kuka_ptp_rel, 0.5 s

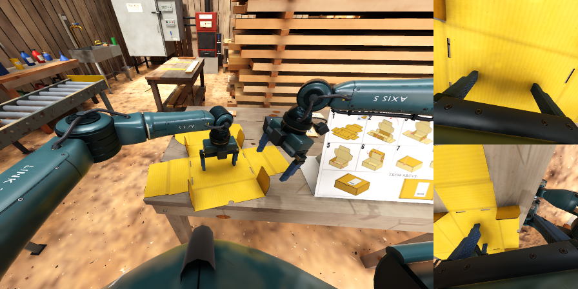R joints 119 56 -119 117 -68 71 -52, 394 -198 120, -4 22 -97, -97 -26 -2, 110. L joints 87 2 -98 71 -90 81 -103, 485 -48 16, 0 1 -100, 13 -99 -1, 110. Torso joints 313. Base. Camera 113 -7 449, 75 -6 -66, -9 -100 0

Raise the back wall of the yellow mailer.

R: PTP_REL {A1 -2.13, A2 -1.45, A3 -0.94, A4 0.82, A5 -1.83, A6 -3.25, A7 7.76}
L: PTP_REL {A1 -1.22, A2 -1.21, A3 -0.96, A4 -2.25, A5 -0.53, A6 -0.35, A7 -0.85}
